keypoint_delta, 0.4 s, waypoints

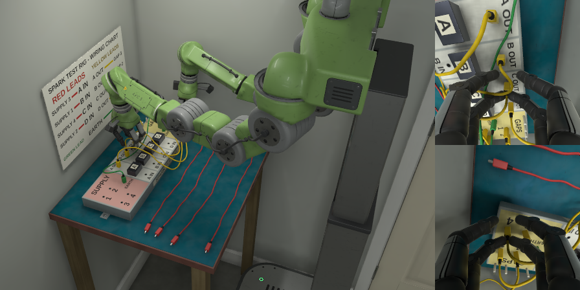R -99 1018 1393, -9 100 0, -9 -1 -100, 25, tips 18 -21 146, 18 20 146, -18 8 143, -18 -9 143. L -279 1019 1230, 6 100 8, -86 1 52, 26, tips 18 21 147, 18 -21 147, -18 -9 143, -18 8 143. Base. Camera 1092, 1 64 77, 100 -2 0

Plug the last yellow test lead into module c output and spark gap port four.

R503505498499499506498500497t500500500i500500500m500487493r500513493 L502506499495499501503499497t500500500i500500500m500514494r500488494 B500500500
